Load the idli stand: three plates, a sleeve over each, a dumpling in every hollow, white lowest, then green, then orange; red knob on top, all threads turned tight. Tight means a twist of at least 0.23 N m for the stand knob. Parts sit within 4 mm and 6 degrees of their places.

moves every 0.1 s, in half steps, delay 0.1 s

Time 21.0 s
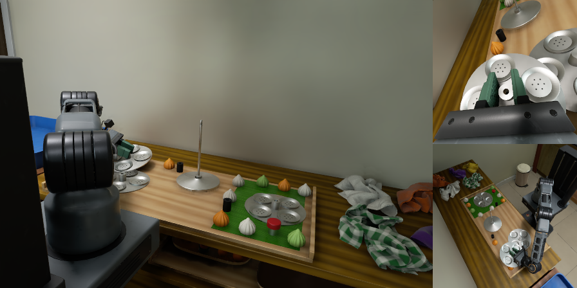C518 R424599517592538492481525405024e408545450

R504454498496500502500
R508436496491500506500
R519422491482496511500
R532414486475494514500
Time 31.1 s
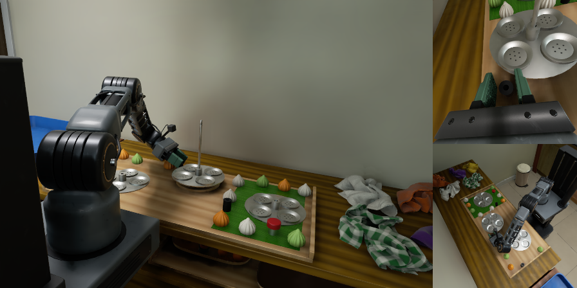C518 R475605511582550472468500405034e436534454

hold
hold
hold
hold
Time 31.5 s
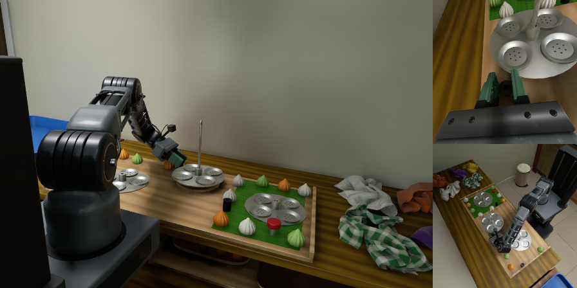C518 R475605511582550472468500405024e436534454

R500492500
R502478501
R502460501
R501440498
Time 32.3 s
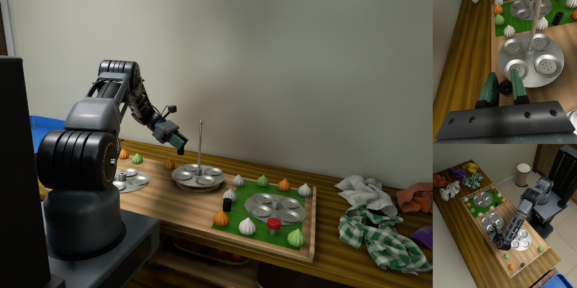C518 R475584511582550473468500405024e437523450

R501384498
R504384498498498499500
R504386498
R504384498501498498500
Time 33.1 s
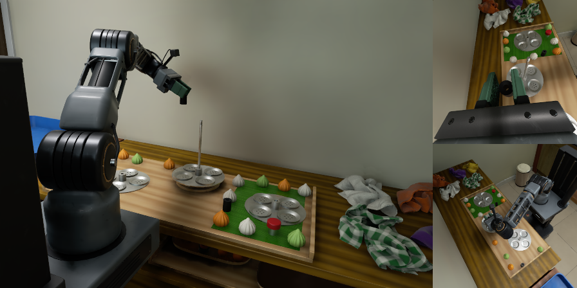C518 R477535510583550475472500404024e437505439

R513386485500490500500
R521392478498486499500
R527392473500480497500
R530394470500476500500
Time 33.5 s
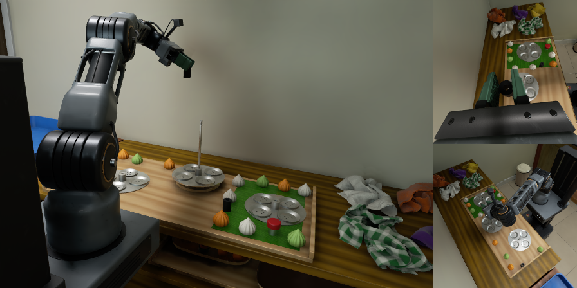C518 R480511506585550483480500402024e438498432

R530396465500472500500
R534398460500470500500
R537406460500470500500
R537416460500468500500
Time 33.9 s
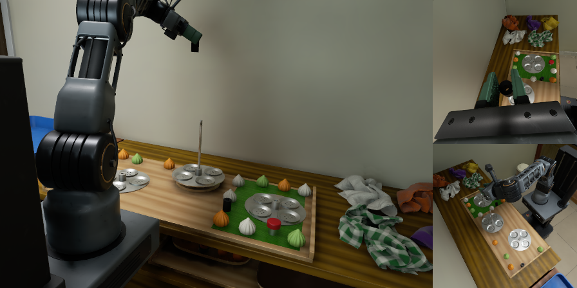C518 R487490498586550500501500400024e440488419

R530440465500472500500
R523470472500478500500
R516506482500484500500
R511540488500490500500
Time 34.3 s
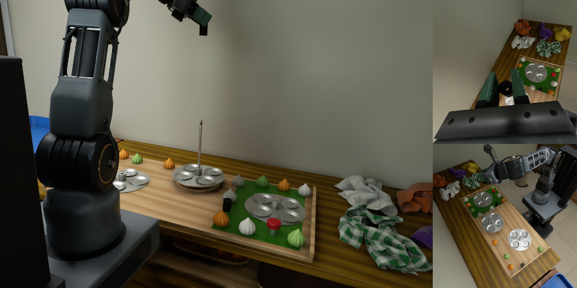C518 R493479492585550517519500402024e442481405

R507570490500494500500
R505594494500496500500
R502608497500496500500
R501612498
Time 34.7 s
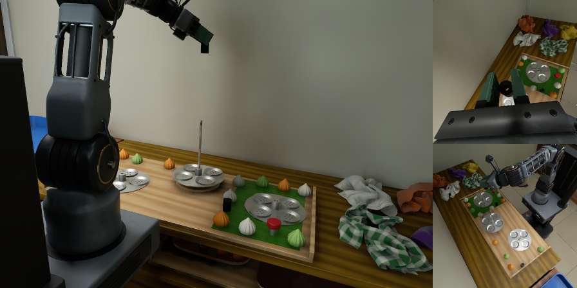C518 R495496490584550521524500403024e441479397

R501614498499498502500
R501616498
R501614498
R500612497
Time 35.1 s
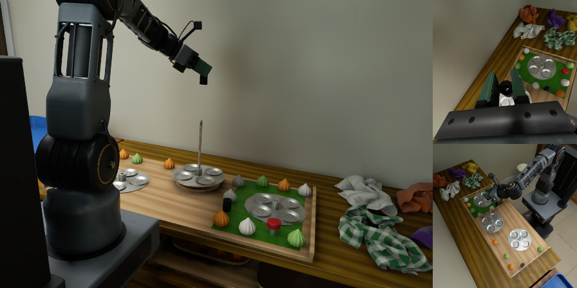C518 R495523490584550521525500403024e442479398

R498604499502498501500
R500586500
R500566500
R500546500
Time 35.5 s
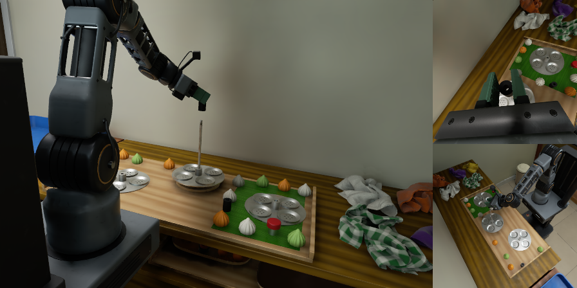C518 R495540489584550522526500403024e442480402

R498526499
hold
hold
hold
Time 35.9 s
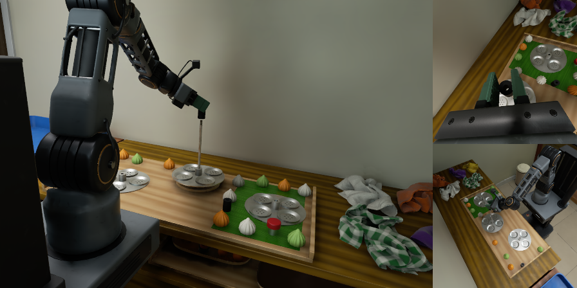C518 R495545489584550523526500403024e443481404

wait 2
R502504501
R502508501
R500512500
R500512500
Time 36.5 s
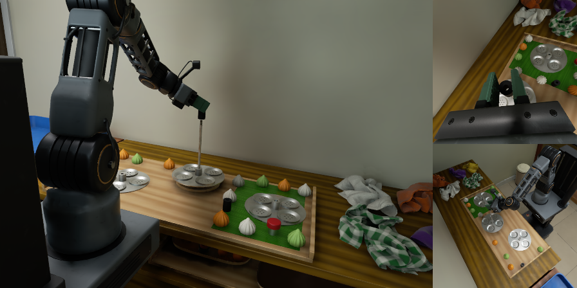C518 R495546490584550522526501403024e443481405

R500510500
R500512500
R498512499
R500510500
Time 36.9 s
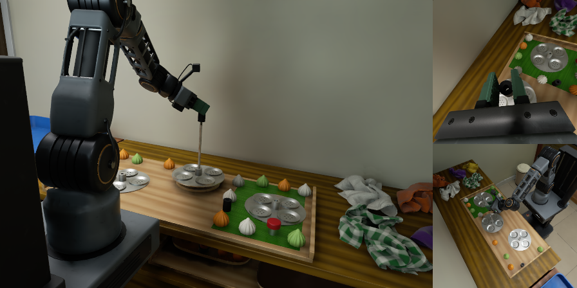C518 R495548490584550522526501403024e443482406

R500506500
hold
hold
hold
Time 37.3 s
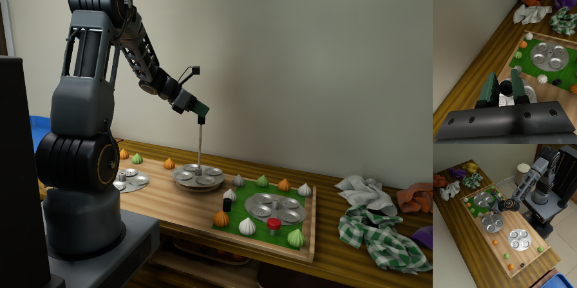C518 R495550489584550522526500403024e443482407

R500512500
R500526500
R500544500
R500560500
R500572500
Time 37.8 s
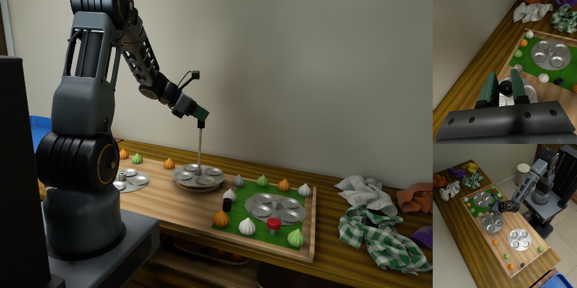C518 R495556489584550522526501403024e444484411

R500578500
R500582497
R500582497
R500576500499500502500
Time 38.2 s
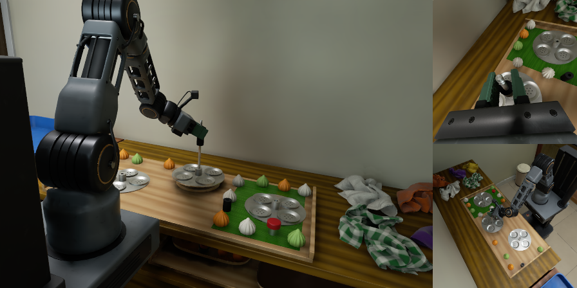C518 R495571489584550522525500403024e445488418

R500568500
R500558500
R500546500
R498532499
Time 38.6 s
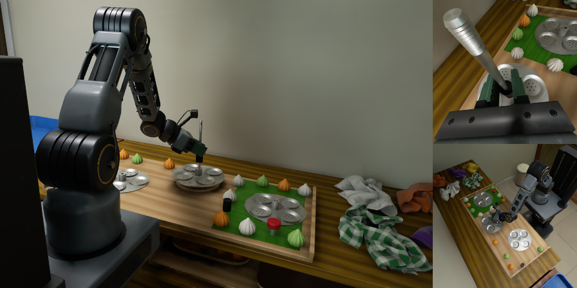C518 R495586489584550522525500403024e446494427

R500520500
R500508500
hold
hold
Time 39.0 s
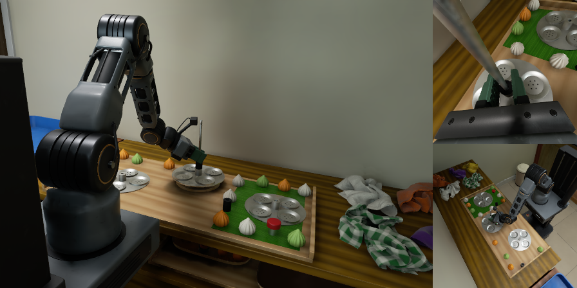C518 R495590490584550522525500403024e446497430

R500500500500500500519
hold
hold
hold
hold
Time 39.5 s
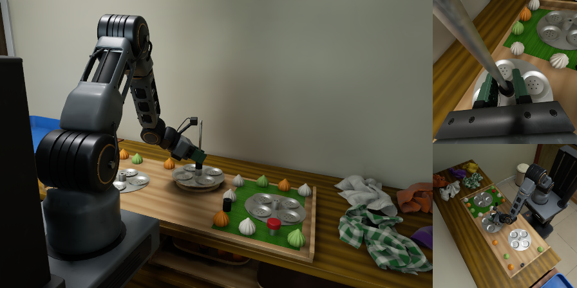C518 R495590490584550522525500403037e446497430

hold
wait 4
R489498495500500500512
R477498488499502502500
R461496472498504506500
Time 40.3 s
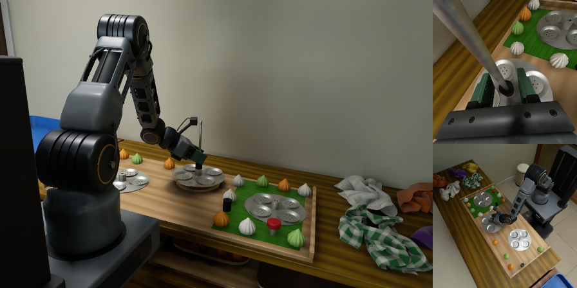C518 R494590489584550522525500403043e446496430

R454496454497504510500
R469498435496506512500
R498502429498510513500
R541504444498512513500
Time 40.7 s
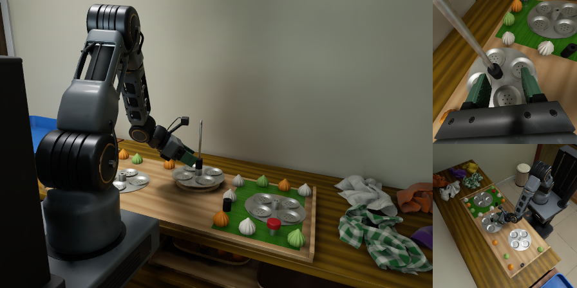C518 R486590480581556519522500403055e442492425

R577506462498512513500
R600506482498512513500
R609504493498512513500
R613504498498512513500
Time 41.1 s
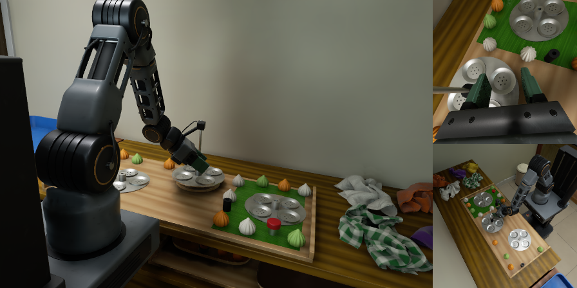C518 R500591471576564511514500401055e450489420

R614506500498512513500
R613506501498512513500
R612506503499512512500
R612506506501512513500
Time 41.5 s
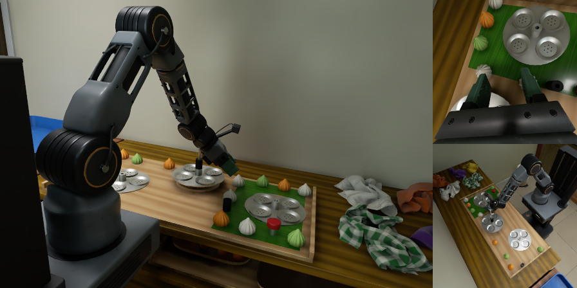C518 R524592471570571503505500400055e462493421

R613506508501512513500
R613504511501512513500
R613506511502512511500
R611508512502512511500
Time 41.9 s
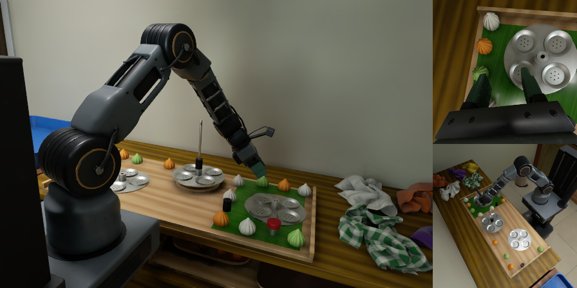C518 R548593472563578497496500400055e475502423

R611508512501512513500
R609508513501512513500
R606508511502512511500
R590514509501510508500
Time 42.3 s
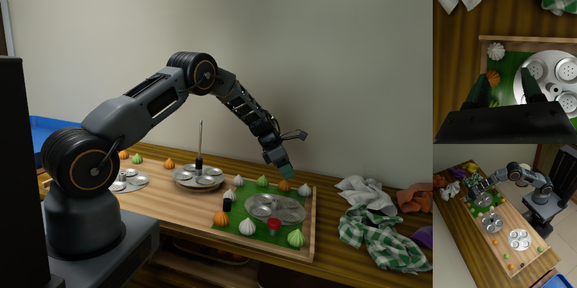C518 R571595475555583493487500401055e489517426

R571520508501508506500
R544526508501504506500
R522526504500502503500
R506516502
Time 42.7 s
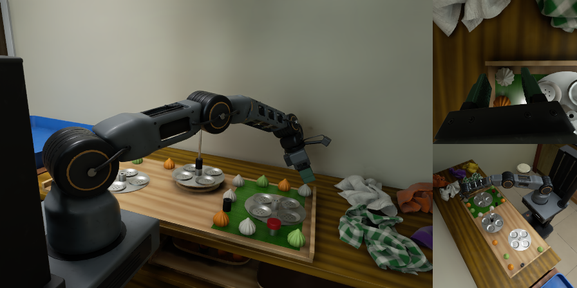C518 R587599476549587490481500402055e498540428

hold
hold
hold
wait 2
R500500503
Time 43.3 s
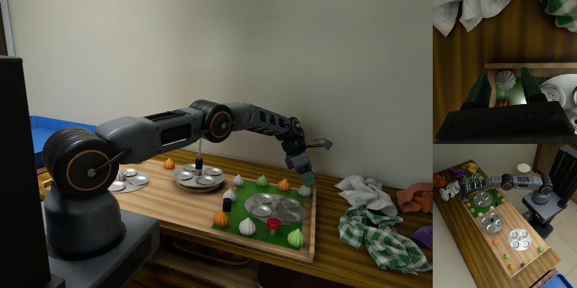C518 R588601476549587490481500402055e499543428

hold
hold
hold
R502514501
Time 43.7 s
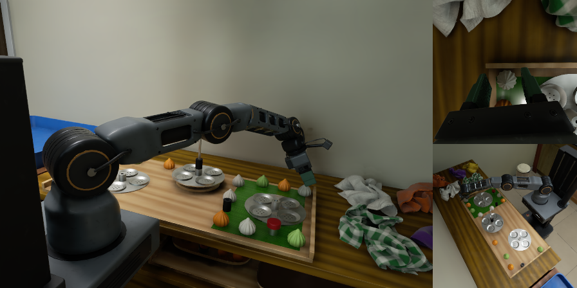C518 R588601477549587490481500402055e499544428

R502530504
R502540504
R502538501
R500530500
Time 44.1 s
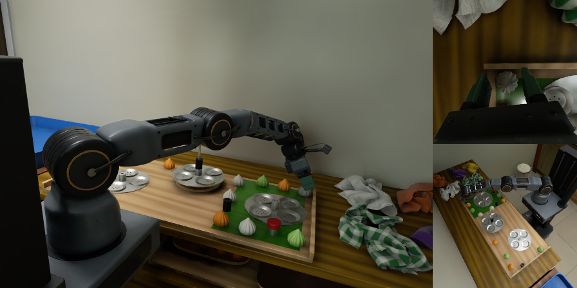C518 R588606477549587490481500402055e499549429

R500518500
R500508500
R500502500
hold
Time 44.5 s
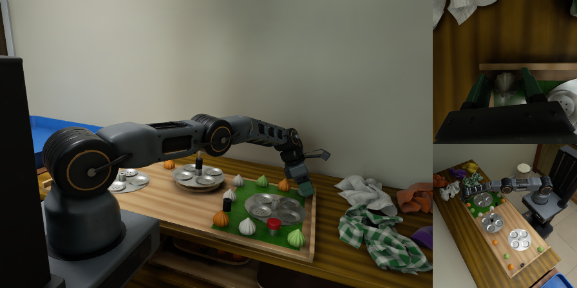C518 R588610477549587490481500402055e499553429

hold
R500500500500500500481
hold
hold
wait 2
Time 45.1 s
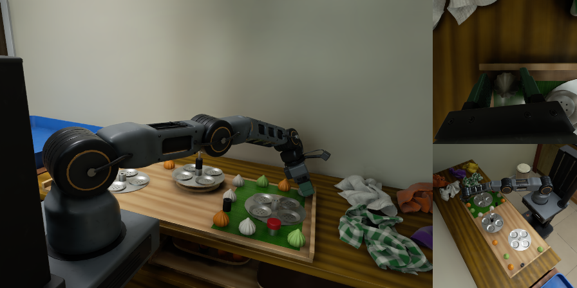C518 R588610477549587490481500402047e499553429

hold
hold
hold
R498490499
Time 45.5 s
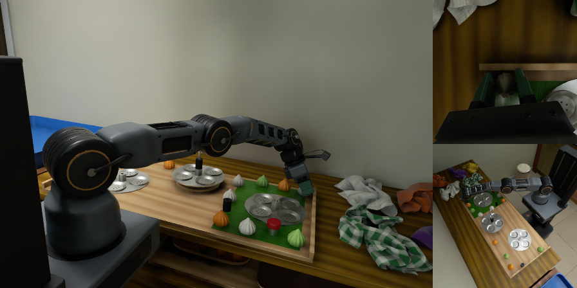C518 R588610477549587490481500402036e499553429

R496476499
R482456497
R466446495502498501500
R440440493502494501500
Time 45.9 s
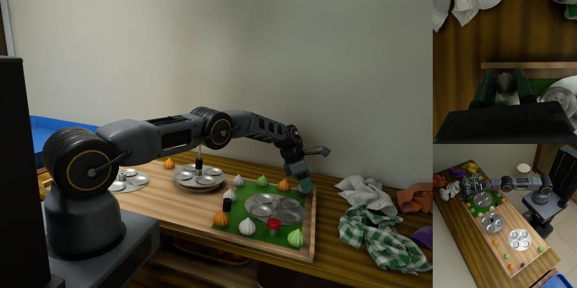C518 R586604477549587490481500402037e498538428

R420448491500492500500
R403460491500492500500
R395474490499492502500
R393484491499492502500
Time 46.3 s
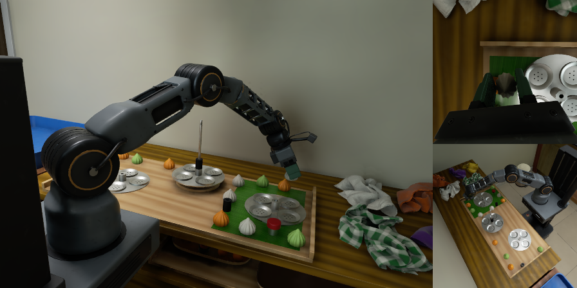C518 R569594475550586494487501401037e487513425

R392490492499492502500
R390494491499494502500
R390496491499492502500
R390494494499492502500
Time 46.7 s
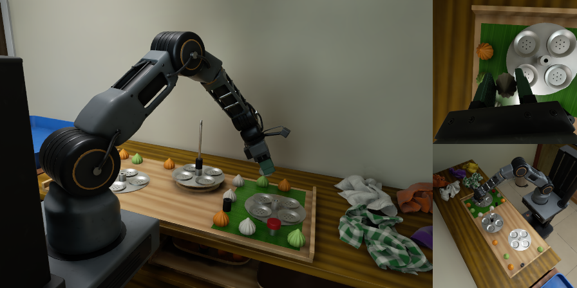C518 R549592473550586496491500400037e477502423

R388494497499492502500
R390496498500492500500
R390498498500494500500
R390502494499494502500
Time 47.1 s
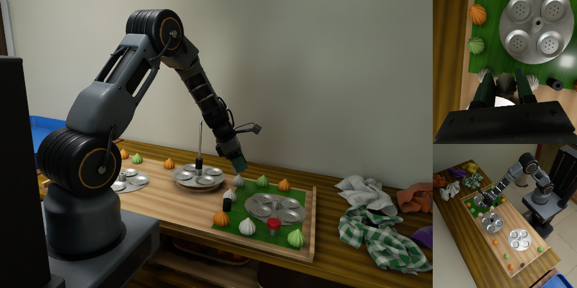C518 R525591472550586499498500400037e465493419

R392504492499494502500
R391506497499494502500
R390506504499494502500
R396510523499494502500
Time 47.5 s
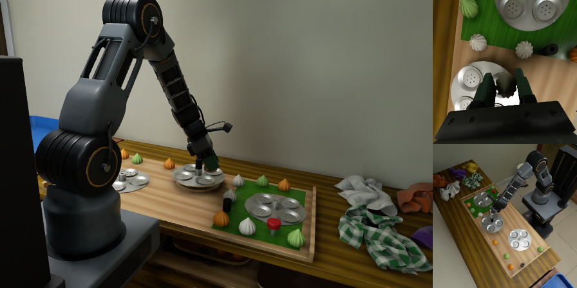C518 R499591471550587502503500400037e452487416

R408512541500494500500
R435522551500494500500
R463532550
R486532532
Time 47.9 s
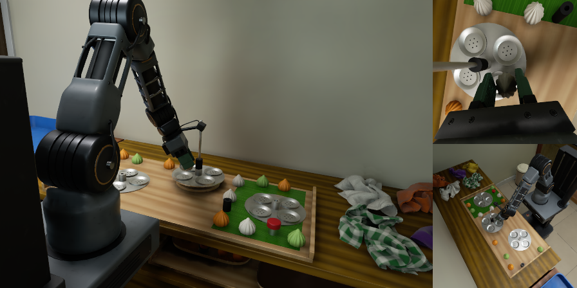C518 R483594478550586504507500400037e447489420

R497526515
R499514504
hold
hold
